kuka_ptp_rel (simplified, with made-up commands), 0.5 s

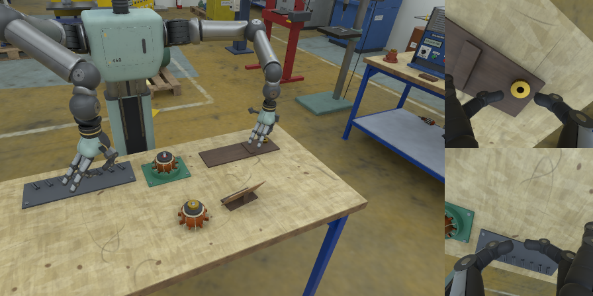R joints 117 25 -130 86 -64 26 -148, 605 -209 156, 0 -1 -100, 44 -90 0, 15, tips 0 -17 129, 23 103 129, 0 15 130, -23 103 129. L joints 107 73 -127 94 -68 3 50, 461 511 33, 1 0 -100, -50 87 0, 45, tips 0 33 129, 23 -103 129, 0 -31 131, -23 -103 129. Torso joints 751. Base. Camera 1402 -196 771, -73 38 -57, 43 90 5

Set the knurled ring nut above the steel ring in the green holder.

R: PTP_REL {A1 -0.01, A2 -0.02, A3 -0.01, A4 -0.06, A5 0.00, A6 0.03, A7 -0.04}
L: PTP_REL {A1 -4.49, A2 -0.85, A3 1.28, A4 -1.47, A5 2.95, A6 -0.68, A7 -0.30}
L: GRIP(33.1)
L: SET_thumb({thumb_x 0.0, thumb_y -7.1, thumb_z 0.1})
L: SET_middle({middle_x 0.0, middle_y 5.9, middle_z -0.1})
